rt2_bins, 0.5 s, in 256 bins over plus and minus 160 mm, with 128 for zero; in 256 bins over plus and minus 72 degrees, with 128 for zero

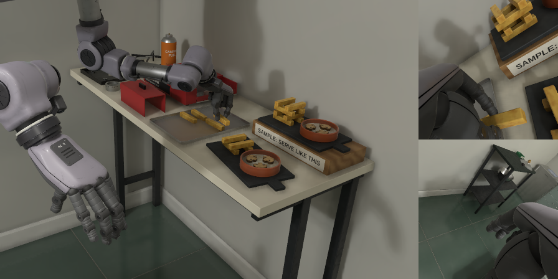R 492 -383 219, 0 0 -100, 100 0 0, 96, tips 15 -12 123, 26 105 124, 5 106 125, -16 106 122, -40 102 103. L 406 411 79, 0 0 -100, -34 -94 0, 2, tips 14 -35 125, 22 -60 126, 5 -44 68, -11 -41 60, -27 -38 54. Base. Camera 884 -860 652, -34 83 -44, 92 40 5

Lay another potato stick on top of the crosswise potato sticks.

0 128 128 128 128 128 128 0 128 128 128 128 128 128 128 128 128 128 128 128 128 128 128 198 98 115 128 128 124 255 128 128 128 128 128 128 128 128 127 128 127 127 128 128 128 128 128 128
